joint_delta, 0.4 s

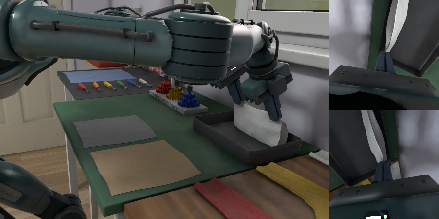R joints 86 35 -88 76 69 -68 -49, 650 -207 94, 46 1 -89, 88 7 46, 2. L joints 86 -10 -87 45 60 -76 -29, 641 -67 96, 47 3 -88, -88 -6 -47, 3. Torso joints 266. Base. Camera 130 -728 327, 37 87 -32, 92 -38 3

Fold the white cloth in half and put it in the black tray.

R479524492547476513533502 L478525488567480499542501 B500500500
